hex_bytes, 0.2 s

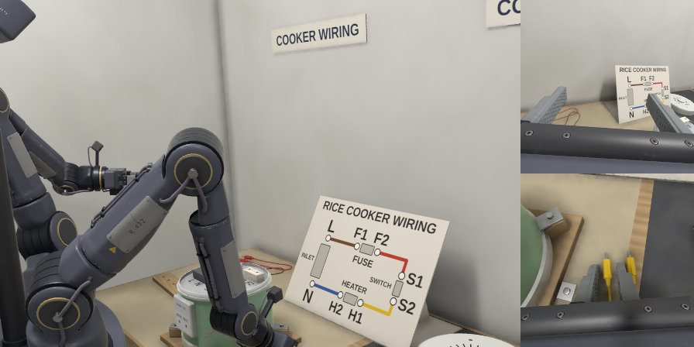R 18 590 1083, 43 71 56, 79 1 -61, 24. L -312 254 1494, 99 7 15, 16 -8 -98, 110. Base. Camera 606, -1 17 98, 100 7 0

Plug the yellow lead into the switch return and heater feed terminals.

800800800800800800FB4800800800800800800000800800800
